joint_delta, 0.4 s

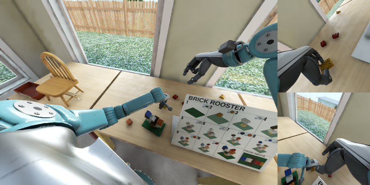R joints 82 5 -44 85 62 -87 34, 540 67 346, -22 31 -93, 82 57 0, 27, tips 15 18 125, 16 75 126, 6 43 74. L joints 38 15 -35 89 8 -72 33, 587 141 31, 2 0 -100, -100 3 -2, 16, tips 18 -24 107, 17 -66 108, 6 -44 68. Torso joints 251. Base. Head 36 46. Camera 156 47 585, 56 41 -72, 59 -81 0

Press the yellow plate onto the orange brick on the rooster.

R499500500500500500500499t500500500m500500499 L442508479712450330569485t500494497i502511495m500500496 B500500500
